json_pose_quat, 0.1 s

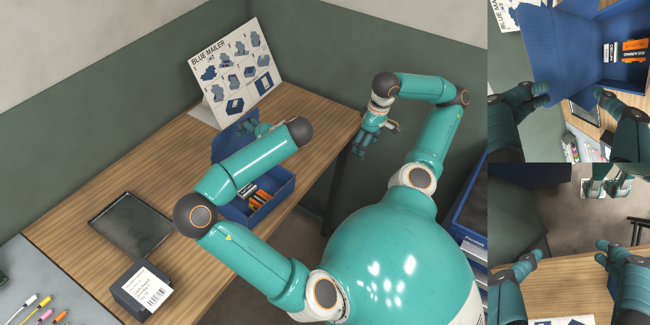R 276 -288 178, 1 0 -100, -2 100 0, 81, tips 0 -50 146, 12 48 147, -12 48 147. L 473 42 278, 72 -5 -69, -67 16 -72, 62, tips 0 46 145, 12 -33 134, -12 -35 137. Base. Camera -96 635 1053, 49 -50 -72, -72 -70 0
{"right": {"position": [0.276, -0.288, 0.178], "rotation": [0.005, -0.011, 1.000, -0.002], "gripper": 0.081, "thumb": [0.000, -0.050, 0.146], "index": [0.012, 0.048, 0.147], "middle": [-0.012, 0.048, 0.147]}, "left": {"position": [0.473, 0.042, 0.278], "rotation": [0.285, -0.589, 0.705, -0.274], "gripper": 0.062, "thumb": [0.000, 0.046, 0.145], "index": [0.012, -0.033, 0.134], "middle": [-0.012, -0.035, 0.137]}, "base": [0.000, 0.000, 0.000]}

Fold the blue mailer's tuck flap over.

{"right": {"thumb": [0.000, -0.049, 0.146], "middle": [-0.012, 0.049, 0.147]}, "left": {"position": [0.515, 0.024, 0.293], "rotation": [0.329, -0.630, 0.628, -0.318], "gripper": 0.052, "thumb": [0.000, 0.038, 0.136], "index": [0.012, -0.030, 0.131], "middle": [-0.012, -0.032, 0.131]}}
